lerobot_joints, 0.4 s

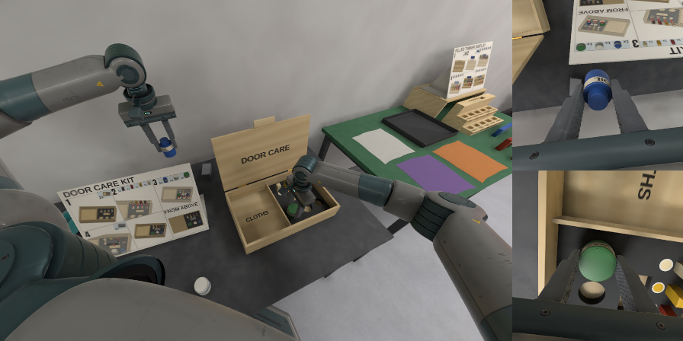R joints 67 11 -94 88 -112 82 -56, 558 31 56, 0 -1 -100, 70 71 -1, 52. L joints 92 83 -81 124 -92 98 -94, 454 491 349, 9 10 -99, -71 70 0, 39. Torso joints 829. Base. Head 22 48. Camera 129 33 752, 62 25 -75, 38 -93 0
{"right_j1.pos": 67.3, "right_j2.pos": 11.0, "right_j3.pos": -93.5, "right_j4.pos": 87.8, "right_j5.pos": -112.2, "right_j6.pos": 82.0, "right_j7.pos": -56.3, "right_grip.pos": 41, "left_j1.pos": 91.6, "left_j2.pos": 82.8, "left_j3.pos": -80.7, "left_j4.pos": 124.1, "left_j5.pos": -91.7, "left_j6.pos": 98.4, "left_j7.pos": -94.2, "left_grip.pos": 30, "t1.pos": 828.8, "forward.pos": 0.0, "left.pos": 0.0, "turn_left.pos": 0.0, "pan.pos": 22.0, "tilt.pos": 48.0}

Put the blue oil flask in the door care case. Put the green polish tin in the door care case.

{"right_j1.pos": 66.6, "right_j2.pos": 10.8, "right_j3.pos": -94.0, "right_j4.pos": 87.0, "right_j5.pos": -112.9, "right_j6.pos": 81.1, "right_j7.pos": -56.7, "right_grip.pos": 37, "left_j1.pos": 91.6, "left_j2.pos": 82.8, "left_j3.pos": -80.7, "left_j4.pos": 124.1, "left_j5.pos": -91.7, "left_j6.pos": 98.4, "left_j7.pos": -94.2, "left_grip.pos": 27, "t1.pos": 828.9, "forward.pos": -0.1, "left.pos": 0.1, "turn_left.pos": 0.0, "pan.pos": 22.0, "tilt.pos": 48.0}
